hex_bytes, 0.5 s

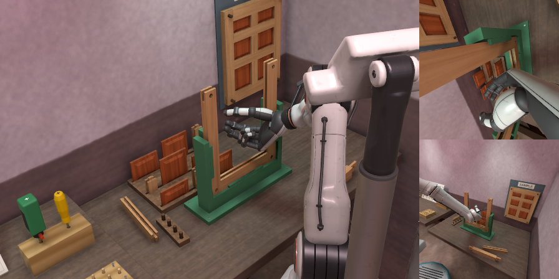R 21 847 1393, -97 -11 22, -3 94 33, 43, tips 21 34 177, 34 99 178, 9 99 178, -14 57 93, -30 55 85. Base. Camera 1133, -3 55 83, 100 5 0

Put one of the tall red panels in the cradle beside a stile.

81F8DAA0473D5DA41CAE4800800800800800800800800800800800800800800800800800800
